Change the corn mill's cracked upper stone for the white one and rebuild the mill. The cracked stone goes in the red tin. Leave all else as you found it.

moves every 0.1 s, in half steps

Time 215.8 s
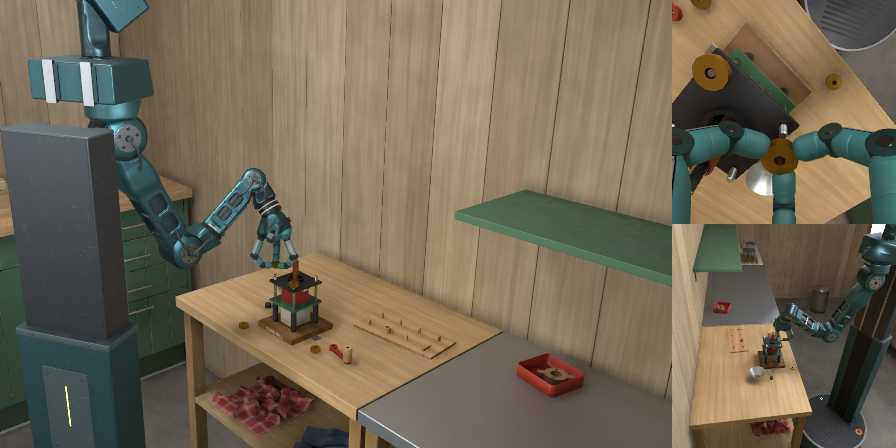C519 R463680690500600500414500552021t500479636i514508636m484509635e406657661

R500508500
R498518499
R497520498500500497500
R498516499i492494495m508494495
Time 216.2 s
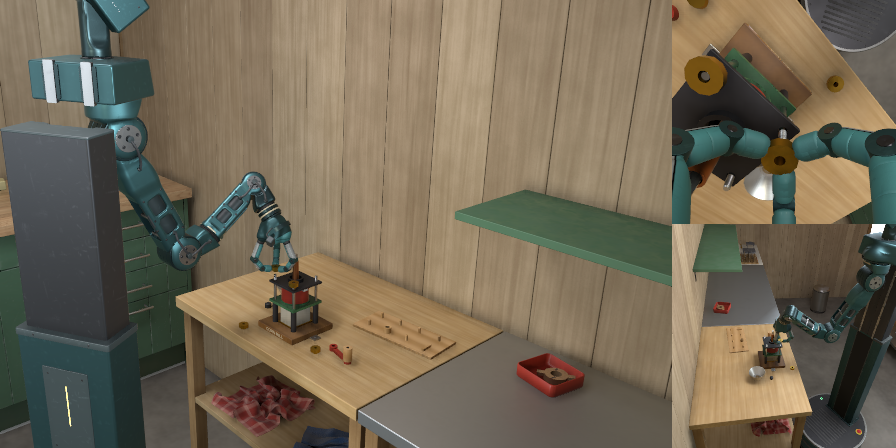C519 R462683690500600500414500552021t500479636i514508636m484509635e404658659

R498512499i492494495m508494495
R499510502i492494495m508494495
R500508500t500507496i492494495m508494495
R500508500i492494495m508494495
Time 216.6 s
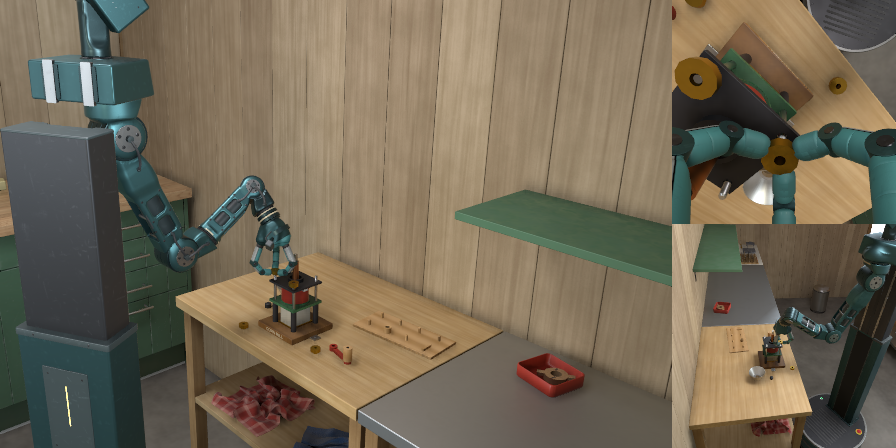C519 R462686690501600500414501551021t500479636i514508636m484509636e403658659

R500512500i492494494m508494494
R500516500i492494494m508494494
R500512500i492494494m508494494
R500506500i492494495m508494495
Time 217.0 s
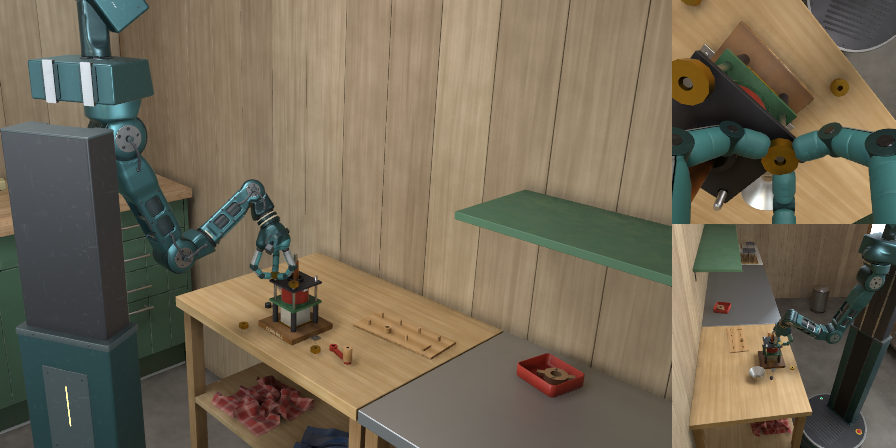C519 R462688690501600500414501551021t500479636i514508636m484509635e402658658

Ri492494495m508493495
Ri492494495m508493495
Rt500505497i494495496m506495496
Rt500502499i498498499m502498499
Rt500499500i501500500m499500500
Rt500499500
Rt500498500i501501500m499501500
Rt500498500i502501500m498501500
Rt500494500i507504500m495503500
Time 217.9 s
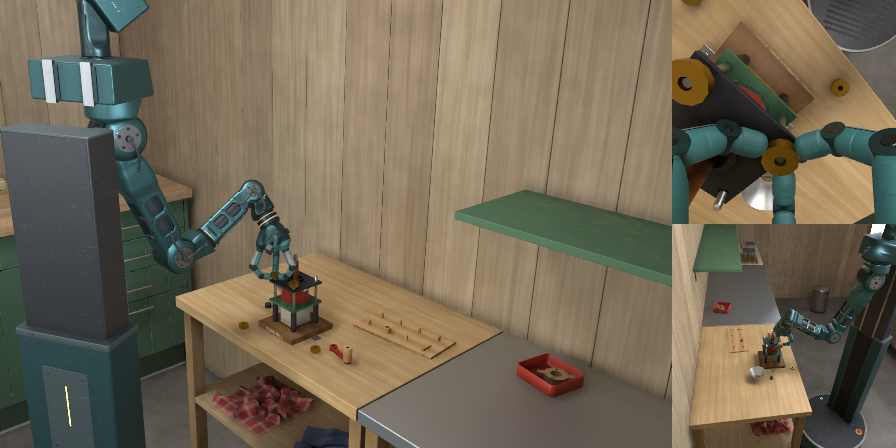C519 R462688690502600500414501552026t500477636i516509636m482510636e402659658

Rt500491500i512507500m490506500
Rt500494500i509505500m492505500
hold
R500496500
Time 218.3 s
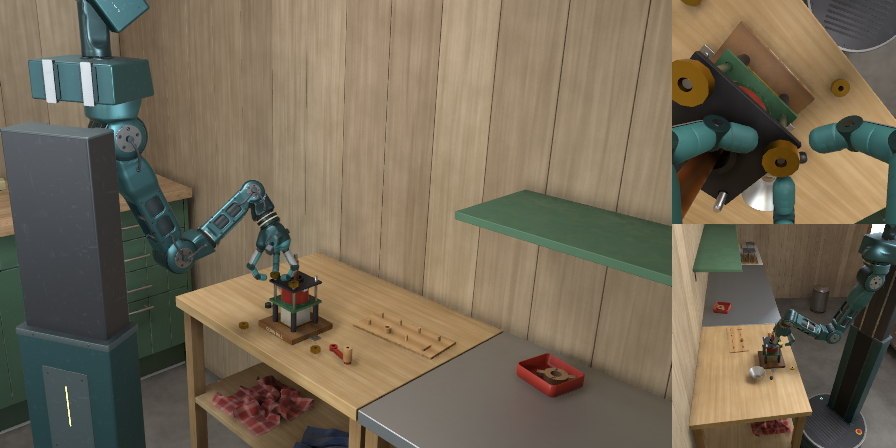C519 R462688689501600500414501552045t500469636i526515636m473515636e402659658

R501486498t500500501m500500501
R502474494
R506468479500502500500
R512468459
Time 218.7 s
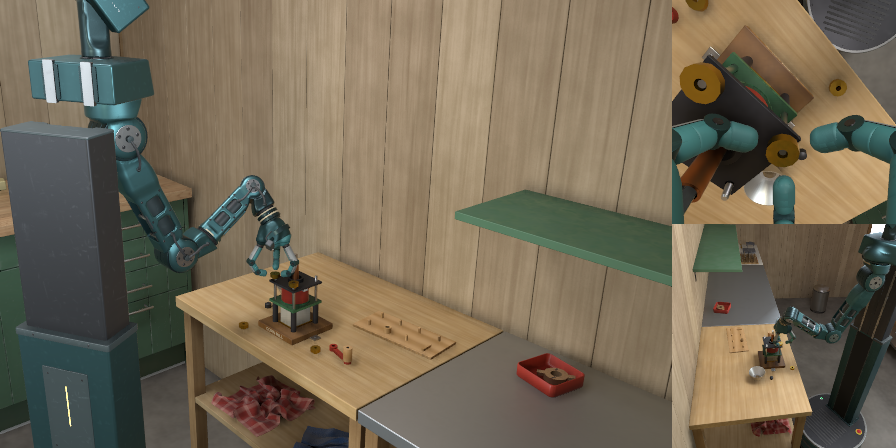C519 R463684688502600500415501552045t500469637i527515636m473516637e404658658

R521468435500504500500
R530472417500506503500
R539484408500508503500
R548500410500510500500
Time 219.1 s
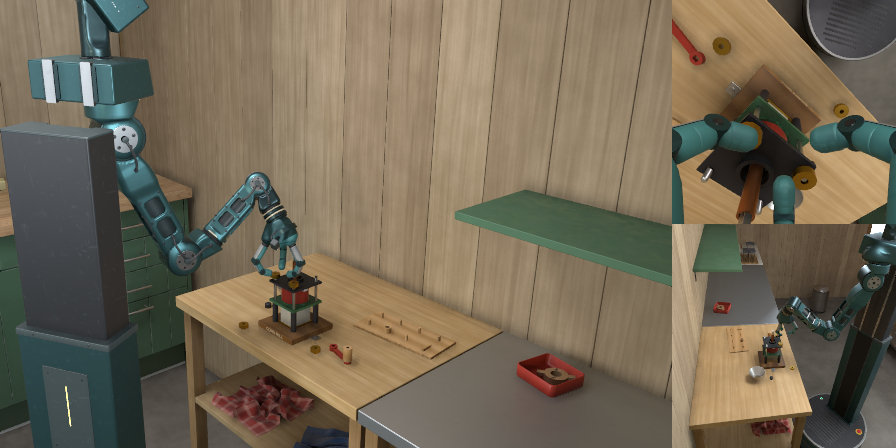C519 R469678672500600501417500555045t500469637i527515636m473516637e407658653

R553522420498510499500
R559540432498512499500
R561560449500514500500
R558574465500514500500
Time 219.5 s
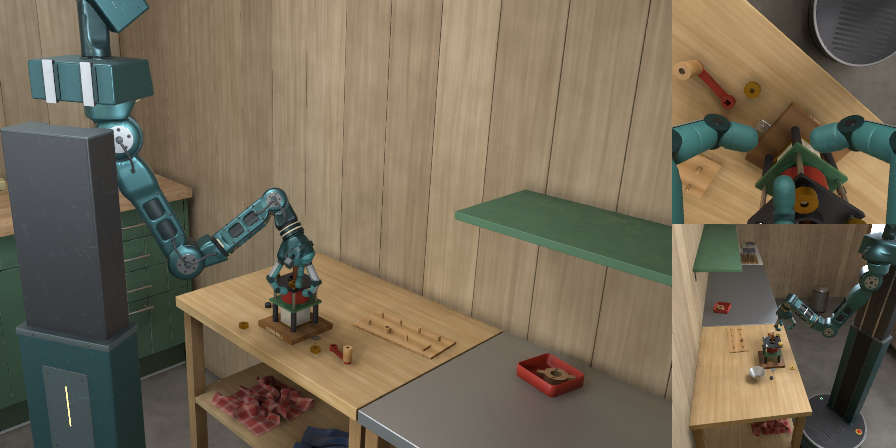C519 R481686657500600501422500562045t500469637i527515636m473515637e411658648

R552586480498514499500
R543592491498514499500
R532588498498512499500
R523578503500510497500
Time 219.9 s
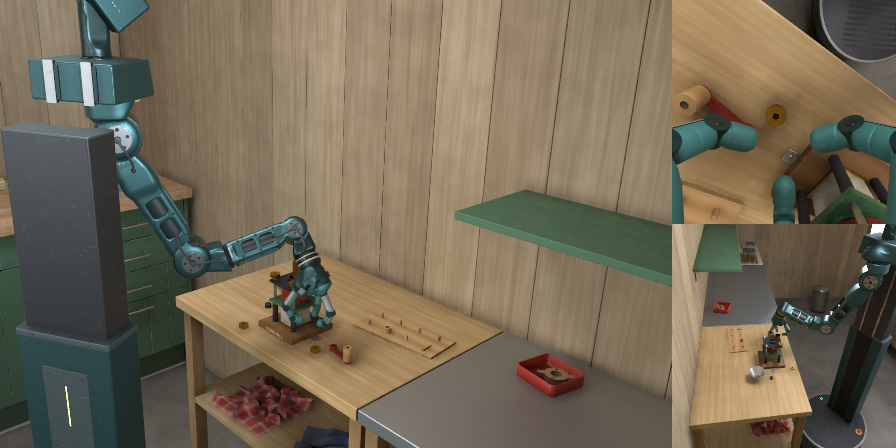C519 R490705653499600500428499570045t500469637i527515636m473515637e415656647

R512560504
R505542504501504498500
R500522503
R500508500
